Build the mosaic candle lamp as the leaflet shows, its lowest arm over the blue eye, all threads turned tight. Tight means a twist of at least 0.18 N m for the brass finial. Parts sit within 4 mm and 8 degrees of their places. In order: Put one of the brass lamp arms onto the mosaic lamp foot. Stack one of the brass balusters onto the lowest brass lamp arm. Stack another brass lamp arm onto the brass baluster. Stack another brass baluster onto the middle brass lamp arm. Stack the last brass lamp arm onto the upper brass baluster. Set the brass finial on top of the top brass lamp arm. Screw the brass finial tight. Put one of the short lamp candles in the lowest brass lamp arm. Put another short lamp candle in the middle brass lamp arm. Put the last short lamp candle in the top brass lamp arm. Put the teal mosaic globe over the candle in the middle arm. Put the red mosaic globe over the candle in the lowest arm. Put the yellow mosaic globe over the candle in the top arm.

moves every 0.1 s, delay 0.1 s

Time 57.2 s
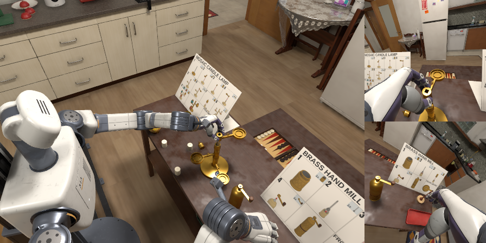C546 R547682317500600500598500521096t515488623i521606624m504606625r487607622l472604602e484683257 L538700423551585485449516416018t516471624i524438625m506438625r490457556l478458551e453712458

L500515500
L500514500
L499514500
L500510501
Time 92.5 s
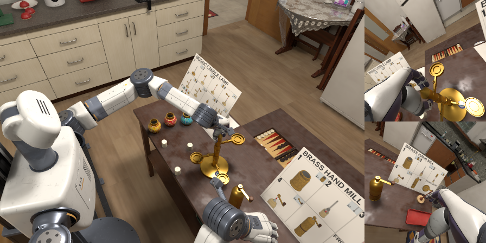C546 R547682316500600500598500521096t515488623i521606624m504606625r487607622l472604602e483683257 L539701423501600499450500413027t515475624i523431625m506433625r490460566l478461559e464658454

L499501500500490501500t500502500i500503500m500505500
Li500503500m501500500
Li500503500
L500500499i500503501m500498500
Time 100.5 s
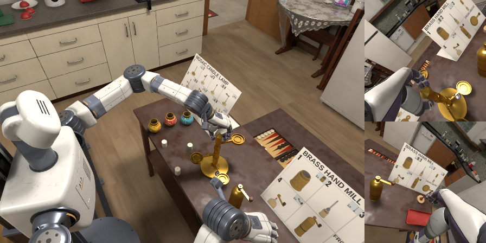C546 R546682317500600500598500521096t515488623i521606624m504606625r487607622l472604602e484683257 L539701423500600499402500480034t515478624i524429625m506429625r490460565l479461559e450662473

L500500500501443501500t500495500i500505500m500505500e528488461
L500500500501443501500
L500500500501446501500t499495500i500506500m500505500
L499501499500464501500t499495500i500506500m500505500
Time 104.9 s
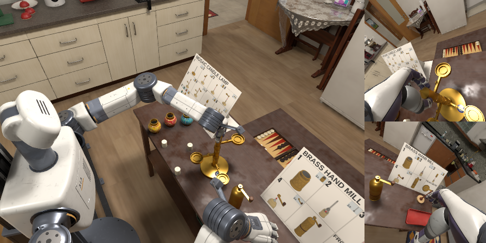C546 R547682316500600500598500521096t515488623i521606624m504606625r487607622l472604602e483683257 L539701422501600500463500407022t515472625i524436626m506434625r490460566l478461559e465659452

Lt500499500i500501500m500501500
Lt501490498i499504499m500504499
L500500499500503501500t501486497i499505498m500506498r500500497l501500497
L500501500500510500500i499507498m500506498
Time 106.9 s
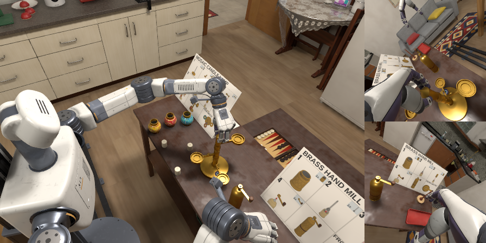C546 R546682317500600500598500521096t515488623i521606624m504606625r487607622l472604602e483683257 L539701423501600500474500597017t516470624i524438625m505437625r490458556l478458551e458672466

L501499499500510501500t500501500i500499500m500499500r500501501l500501501
L500499499500480500500t500503500i499496500m500496500
L500500500500458500500t499505500i500494500m500494500e472503540
L499500501500447500500t498505500i500492500m500494501r500501502l500500501
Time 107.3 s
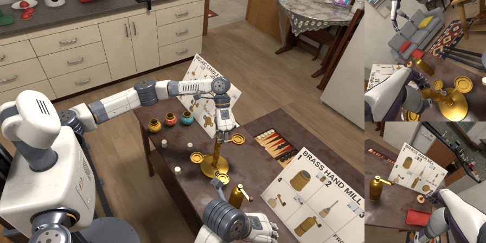C546 R547682316500600500598500521096t515488623i521606624m504606625r487607622l472604602e483683257 L539701423501600500467500594026t516474625i524434625m505433624r490459557l478459551e458672466

L499500500500446501500i500495500m501496501r500501506l501502505
L499498498499447500500t499502500r500500505l500501504
L500500498499448500500r500500503l500501503e484481514
L500500499499449499500r500500502l500500502
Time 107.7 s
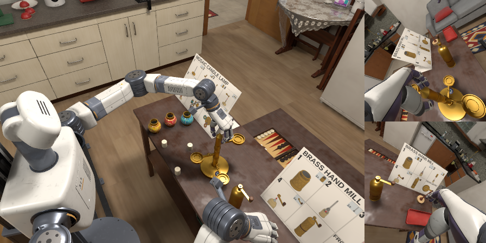C546 R547682316500600500598500521096t515488623i521606624m504606625r487607622l472604602e484683257 L539701422500600500413500548034t515478625i524429625m506429625r490459562l478460556e449667476

L500500500500449500500r500501503e503490496
L500500500500449500500r500500502l501500502
L501500499500445500500r500500502
L501500499500442500500r500500502l500500502
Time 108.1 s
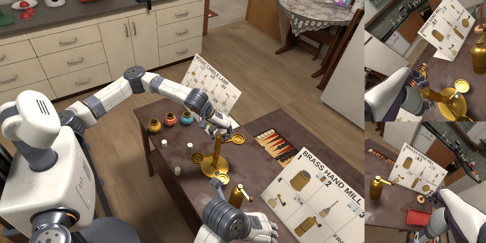C546 R547682317500600500598500521096t515488623i521606624m504606625r487607622l472604602e483683257 L539701423500600499402500480034t515478625i524429625m506429625r490460565l479461558e452663472

L500500499500441500500e529485462
L500500500500440501500t500494500i500505500m500505500l500500501e529483456
L500500500501440501500
L500500499501447501500t500494500i500505500m500505500e525488452
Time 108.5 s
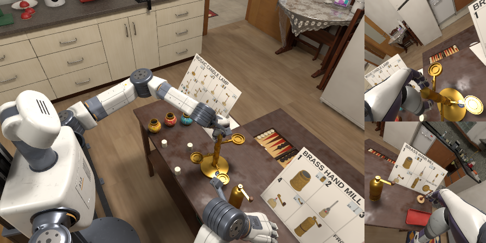C546 R547682317500600500598500521096t515488623i521606624m504606625r487607622l472604602e483683257 L539701423501600499438500422029t515475625i524431625m506432626r490460566l478461559e459659462

L500500499501467501500t500495500i500505500m500505500
Lt500495500i500505500m500501500
Lt500500499i500506500
L499500500t501492498i499503499m500505498r500500499
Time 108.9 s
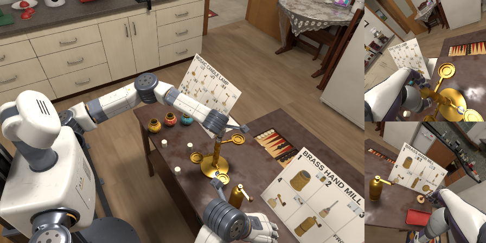C546 R547682316500600500598500521096t515488623i521606624m504606625r487607622l472604602e483683257 L539701422501600500472500404022t515472625i524436626m506434626r490460566l478461559e466656449

Lt501482494i499507497m500509496r500500497l501500498
Lt502479494i498508497m499510497
L499500500m499509497r500500497l501500497
Li498509497r500500497
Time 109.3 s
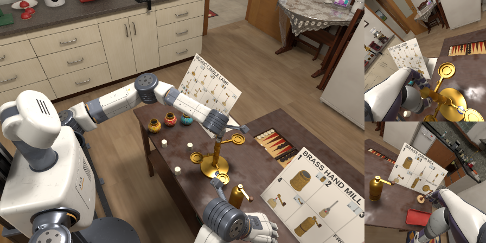C546 R547682316500600500598500521096t515488623i521606624m504606625r487607622l472604602e483683257 L539701422500600500472500404019t515470624i524437625m506436625r490460564l479461557e466656449

L498500501m500510496r500500497l500500498
Lt501480494i499511497r500500497l500500498
Lt501478492i498511496m500511495r500500497l500500498
Lt501475491i498513496m500512495l500499498
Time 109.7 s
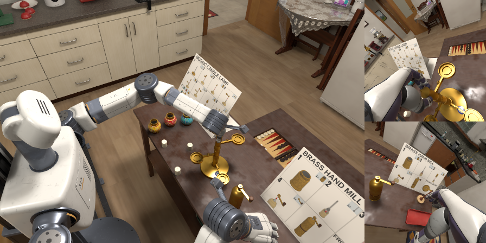C546 R547682316500600500598500521096t515488623i521606624m504606625r487607622l472604602e483683257 L539701422500600500472500404018t516470624i524437625m506437625r490460560l479460555e466656449

Lr500499497l500499498
L499500500500505500500l500499498
L499500500500513500500l500499498
L499500500499528500500r499499499e486497525
L499500500499543501500
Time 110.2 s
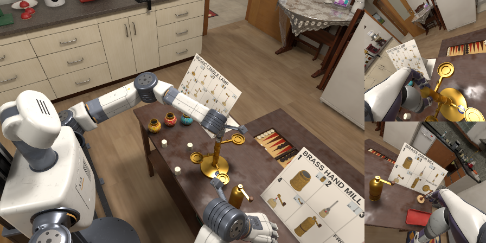C546 R547682316500600500598500521096t515488623i521606624m504606625r487607622l472604602e483683257 L539701422500600500461500408018t516470624i524437625m506437625r491459557l478459552e463656453

L499500500500553500500
L499501500500556500500r500498499e472506541
L499501500500557500500
L500500500499556500500
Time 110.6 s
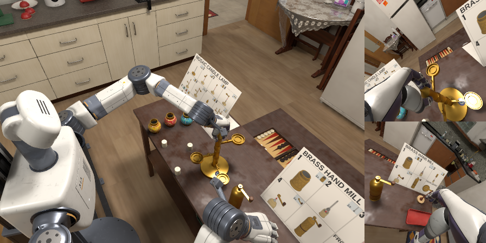C546 R547682317500600500598500521096t515488623i521606624m504606625r487607622l472604602e483683257 L539701423500600500411500454018t517469624i524437625m506437625r490458556l478459551e453658469

L500500500499555500500
L500500500499553500500
L500500500499552500500e493515509
L500500499499551500500t499476491
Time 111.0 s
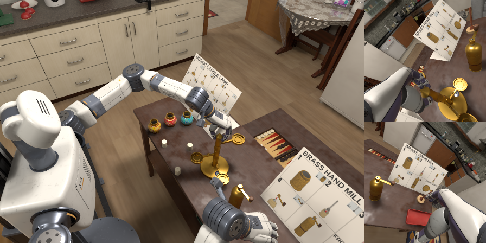C546 R547682317500600500598500521096t515488623i521606624m504606625r487607622l472604602e483683257 L539701423499600501402499518018t517470624i524437625m506437625r490457556l478459551e448663475

L500500499499551499500
L500500499499552500500
L500500500500554500500
L500500499500554500500
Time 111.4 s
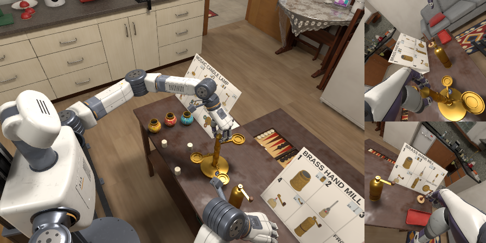C546 R547682317500600500598500521096t515488623i521606624m504606625r487607622l472604602e483683257 L539701423500600500436500576018t515470624i524437625m506436625r490457556l478459551e452669473

L500500499500549499500t500484495i498508497m500508497
L499500499500532500500t500496499i500502499m500502499
L499499499501507500500t500501500i500498500m500498500e504496493
L500499500501477500500t500502500i500496500m500496500
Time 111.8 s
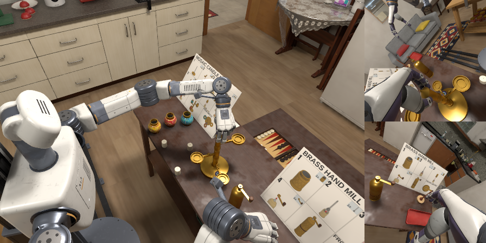C546 R547682317500600500598500521096t515488623i521606624m504606625r487607622l472604602e483683257 L539701423500600499493501600019t516471625i524437625m506437625r490457556l478459551e463670458

L500499500501456500500t500505499i500492500m500493500r500500501l500500501e470501541
L499500501500446500500t500505499m500494500r500502504l500500503
L499500500500445500500r500501503l500501503e469488534
L500500500500448499500t500501500r500502506l501502505
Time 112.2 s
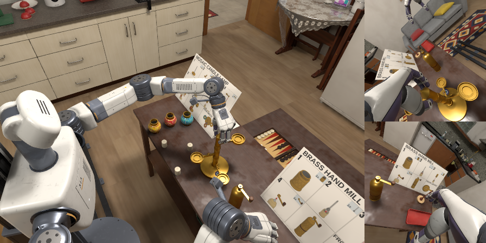C546 R546682317500600500598500521096t515488623i521606624m504606625r487607622l472604602e483683257 L539701423499600500441499581032t515477624i524430625m506430625r490458558l478459553e452669473

L500499499500450499500r500501505l500501503
L500500499500450499500r500500504l500500503
L500500500500449500500r500500502l500500502e502489496
L501500500500448500500r500500502
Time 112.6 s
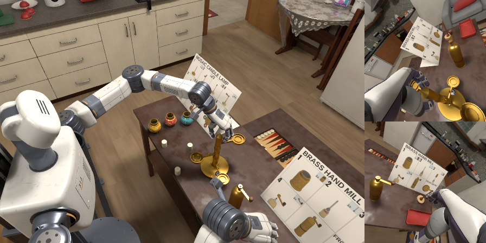C546 R547682317500600500598500521096t515488623i521606624m504606625r487607622l472604602e483683257 L539701423500600500403500525033t515477624i524429625m506429625r490459564l478460557e448662476

L501500499500445500500
L501499499500443500500r500500502l501500501
L500499499500442500500e528487463
L500500500501441500500t500496500i499504500m500505500l501501501e529484456
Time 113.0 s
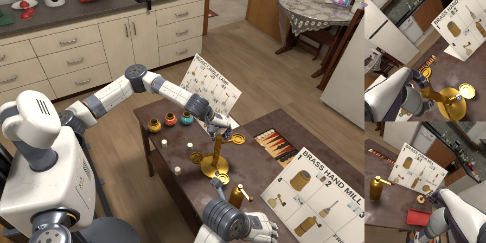C546 R547682317500600500598500521096t515488623i521606624m504606625r487607622l472604602e484683257 L539701422500600499412499453033t515477624i524429625m506429625r490460566l479460559e456659466

L500500500501441501500
L500500500501448501500i500504500m500505500e525493454
L499501499501467501500t500497500i500504500m500505500
L499500500501487501500t500497500i500504500m500505500
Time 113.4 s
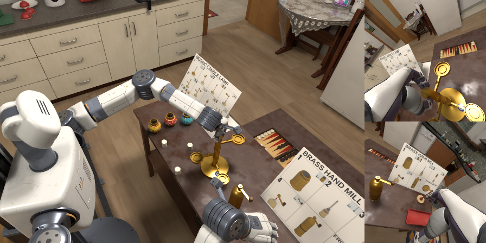C546 R547682316500600500598500521096t515488623i521606624m504606625r487607622l472604602e483683257 L539701422501600499461500408025t515474624i524433625m506434625r490460566l479461559e464656452

Lt500497500i500504500m500501500
Lt500501500i500501500m500502499
Lt500490498i499504499m500506498r500500498l500500499
L500501499500505500500t501479493i498509497m499511495r500500497l500500498
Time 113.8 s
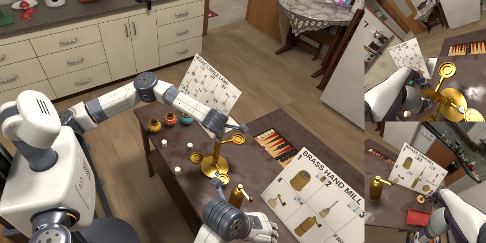C546 R547682317500600500598500521096t515488623i521606624m504606625r487607622l472604602e483683257 L539701423500600500472500404022t516473624i524435626m506435626r490460566l479461559e465655449

L500501500500513500500t503469488i498515495m499516493l500500497
L500501500500524500500r500500497e488497521
L500500500499533500500i498516494m500516493r500500497l501499497
L500500500499538500500t502471488r500500497
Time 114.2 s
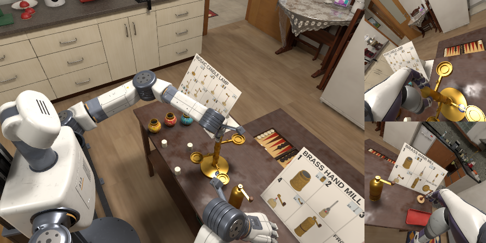C546 R546682317500600500598500521096t515488623i521606624m504606625r487607622l472604602e483683257 L539701423500600500451500413018t516470624i524436625m506437625r490460563l479461556e462654456

L501500500500538500500m499516493r500500497l501499498e480501530
L500500499500539500500r500500497l500500498
L500500499500539500500
L500500499499539500500r500499497l500500498
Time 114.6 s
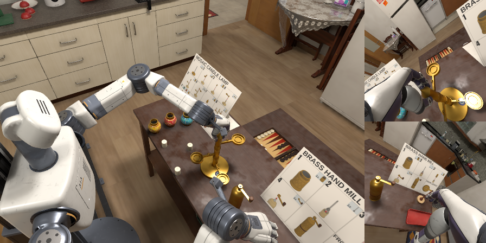C546 R547682317500600500598500521096t515488623i521606624m504606625r487607622l472604602e484683257 L539701423500600500414500449018t516470624i524436625m506437625r491460559l479460553e454656468

L500500499499539500500t501474489i498515495m500513494l500499498
L500500498500539499500t500477491i498513496m500512495e485509518
L500500498500539499500t500479493i498512496m500510496r499499499l500499499
L499500498500539500500t500475491i498513496m500512495
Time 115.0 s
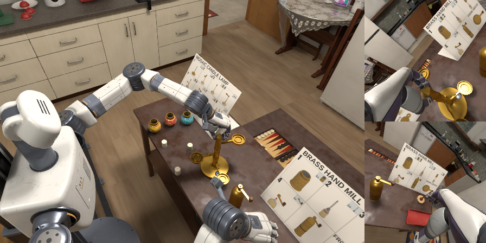C546 R547682317500600500598500521096t515488623i521606624m504606625r487607622l472604602e484683257 L539701423500600500400500493018t516470624i524436625m506438625r491459557l479459551e449659474

L499500498499539500500t501472489i498515495m500514494r499499499l500499500
L499500498500539500500t501470488i498516495r500498499
L499500498500540500500i498516494
L499500498500540501500
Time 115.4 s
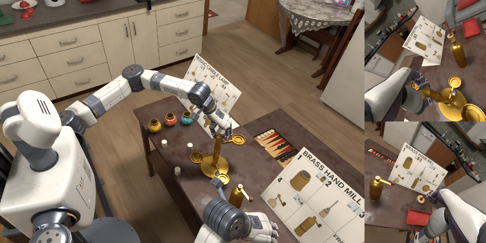C546 R547682317500600500598500521096t515488623i521606624m504606625r487607622l472604602e484683257 L539701423501600500413501550018t517470624i524436625m507438625r490457556l478458551e448666476

L499500498500540501500
L498500497500540501500e519508480
L498500497500539501500
L497500498500533501500
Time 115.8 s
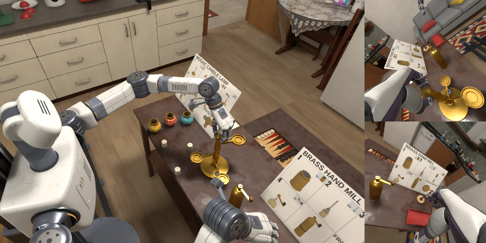C546 R547682317500600500598500521096t515488623i521606624m504606625r487607622l472604602e484683257 L540701423501600500450501587018t519470624i524436625m507439625r490457556l478458551e455670469

L497500498500524501500t496470487i497517494
L496500498500517501500
L496500498500514501500
L499499500500496500500t493471488m500511495
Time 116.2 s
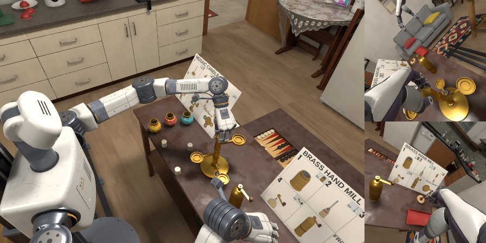C546 R547682317500600500598500521096t515488623i521606624m504606625r487607622l472604602e484683257 L540701423502600499479501598016t521469624i524436625m506440625r490457556l478458551e460671463

hold
hold
Lt493472488
hold
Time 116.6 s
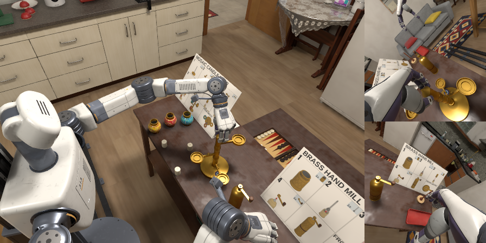C546 R546682317500600500598500521096t515488623i521606624m504606625r487607622l472604602e484683257 L540701423502600499473501596017t519469624i524436625m506439625r490457556l478458551e459671465

L499499499t496482494i498510497m500507497
L498499499501500502500t499497499i500502499m500501499
L498499498t500502500i500498500m500498500
L498499498501499502500t500503500i500496500m500496500
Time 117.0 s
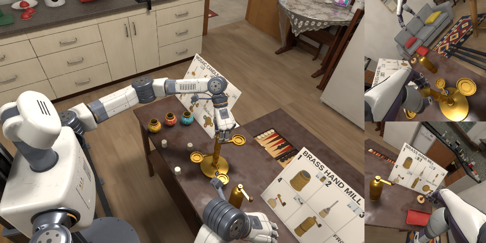C546 R547682317500600500598500521096t515488623i521606624m504606625r487607622l472604602e484683257 L539701423501600500472500596019t519471624i524435625m506438625r490457556l478458551e459671464

L498499499501491501500t499506500i500492500m500491500r500501501l500501501
L499500500501472501500t498506500i500495500m500491500r500501502l500500503e483496521
L500500501500455500500t496500500i500504500m500504500r500503510l501503508
L499500501500448499500t497500500i499504500m500505500
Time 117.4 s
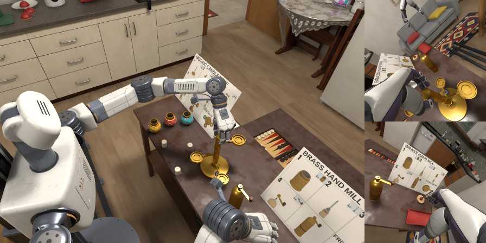C546 R547682316500600500598500521096t515488623i521606624m504606625r487607622l472604602e484683257 L539701422499600501451498587033t518477624i524429625m506429625r490458558l478459553e454669471

L499499500500452499500i499505500
L500500499499470499500i500505500l500500502e489487509
Lt500501500i500496500m500495499
Lm500494499
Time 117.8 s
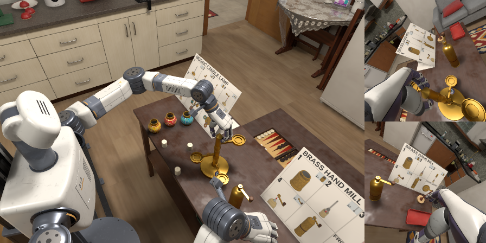C546 R547682316500600500598500521096t515488623i521606624m504606625r487607622l472604602e484683257 L539701422500600500413500549026t515476624i524435625m506434626r490460566l479461560e448665476

L500500501500501500500m500495500
hold
L500500500500503500500t500495500i500504500m500504500
L500500499500508500500
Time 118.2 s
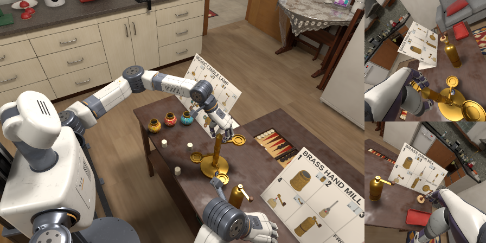C546 R547682317500600500598500521096t515488623i521606624m504606625r487607622l472604602e484683257 L539701423500600500413500550033t515477624i524429625m506429625r490460566l479461560e448665476

L500500500500514500500i500504500m500505500
L500500500500517500500t500496500i500505500m500504500
L500500500500517500500t499502500m500504500
L500500500500517500500i500505500m500505500
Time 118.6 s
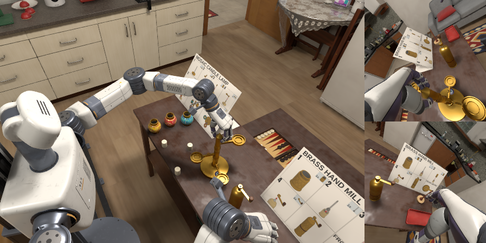C546 R547682317500600500598500521096t515488623i521606624m504606625r487607622l472604602e484683257 L539701423500600500424500565022t516472624i524435625m506435625r490460566l479461560e450668475

L500500500500518500500t500494499i500502499m500502499
L499500500500518501500t502481495i499508497m500507497r500500498l500499498
L499500500500518501500t503470489i498513495m500512494r500500497l501500497
L499500499500517500500i498514495l501500497
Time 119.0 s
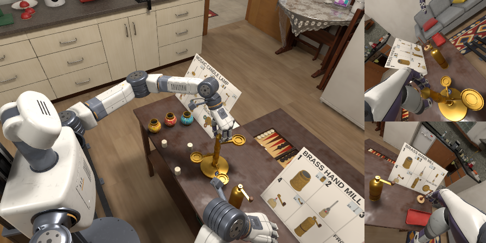C546 R547682317500600500598500521096t515488623i521606624m504606625r487607622l472604602e484683257 L539701423500600500439500580020t516471624i524436625m506436625r490460566l479461559e452669472

L499500499500517500500t501473489i498515495m500513494r500500497l501499497
L499500499500518500500t499472488i497516494m499513494r500500497l501500497
L499500499500517500500l500500498
L499499499500511500500r500500497l500500498
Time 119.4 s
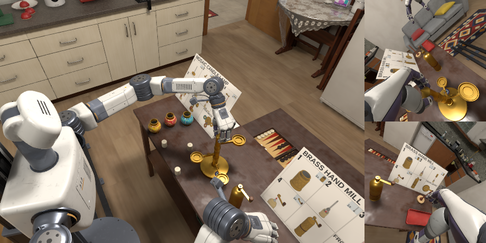C546 R547682317500600500598500521096t515488623i521606624m504606625r487607622l472604602e484683257 L539701423500600500462500593017t519469624i523436625m505438624r490460561l479460555e457671467

hold
Lt496473489r500499497l500499498
hold
hold
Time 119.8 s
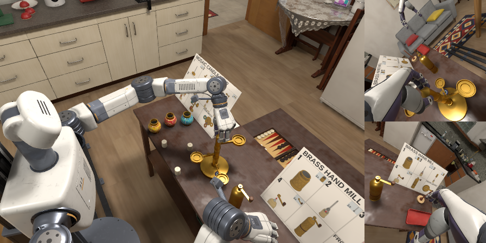C546 R547682317500600500598500521096t515488623i521606624m504606625r487607622l472604602e484683257 L539701423500600500468500595017t519469624i523436625m504438624r490460558l479460553e458671466

Lt497486496i499509498m501506498
Lt501500500i500500501m500501500r500501501l500500501
L499500499500499500500t500502500i500498500m500498500
L500500499500495500500t500503500i500496500m500496500e495496505
L500500500501477500500t498505500i500493499m500493500r500500502l500500501
L500499500501459500500t495501500i501505500m502498501r500500508l501501506
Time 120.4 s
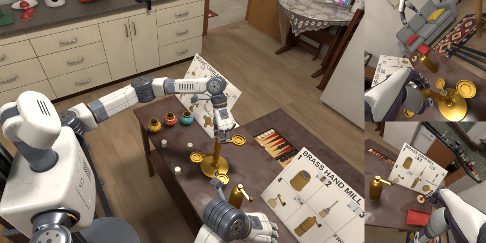C546 R547682316500600500598500521096t515488623i521606624m504606625r487607622l472604602e484683257 L539701423500600500463500593024t520473624i523433626m504435624r490460559l478460553e456670468

L499499500500449500500t496501500i501505500m502498501
L499500500500449499500t497500500m502499500
L500499500499463499500t499499500m501501500e488485510
Lt500489498i499506498m500506498r500499499
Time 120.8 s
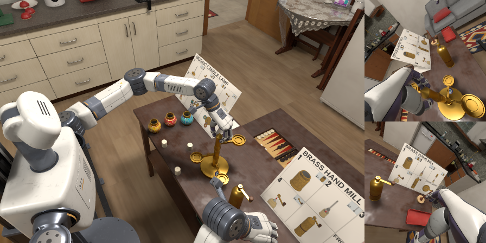C546 R546682317500600500598500521096t515488623i521606624m504606625r487607622l472604602e484683257 L538701423499600501414499552026t515475624i524436626m506432625r490460566l479461559e448665476

L501500501t501491499i499504499m500505499
L500501500500501500500t500499500i499499500m500499500
Lt500505500i500493500m500495500r500500501
L501501500500502500500t500501500i500499500m500500501
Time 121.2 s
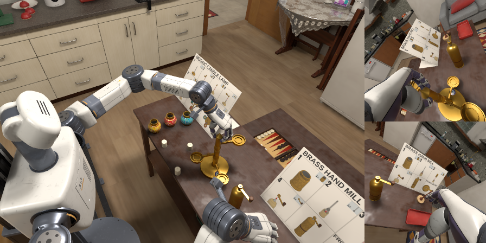C546 R547682317500600500598500521096t515488623i521606624m504606625r487607622l472604602e484683257 L539701422500600500411500545022t515472624i524435626m506433625r491459565l479461559e448664476

L501500500500506500500t501490498i499507499m500506499r499500499l500500499
L500500500500512500500t501481495i499513497m499510497r499500497l500500497
L500500500500516500500t502478493i498513496m499510496
L500500500500518500500t501481494i498510497m500508497r500500497
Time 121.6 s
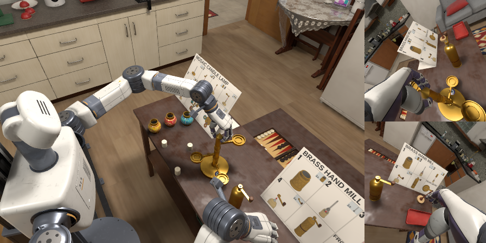C546 R547682317500600500598500521096t515488623i521606624m504606625r487607622l472604602e484683257 L539701423500600500414500552020t515471624i524437625m506435625r490460565l479460558e448665476

L500499500500518500500t501479493i498511497m500508497r500500497l501499498
L500499500500518500500l501499498
L500499499500518500500t499476491i498514495m500510496r500500497l500499498
L500499499500517500500t498473489i498516494m500511495l500500498
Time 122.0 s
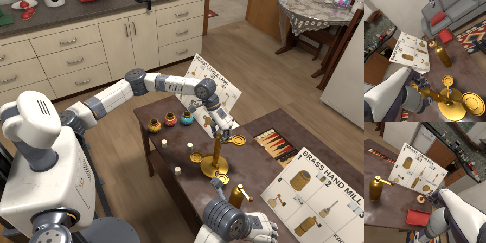C546 R547682317500600500598500521096t515488623i521606624m504606625r487607622l472604602e484683257 L539701423500600500430500571018t519469624i524437626m505437624r490460561l479460555e451668474

L500499499500517500500t497472488m500511495r500499497l500500498
L499499499500518501500t495472488l500499498e509501489
L499499499500518501500i497516494r500499498l500499498
L499499499500518500500t494472488r500499498
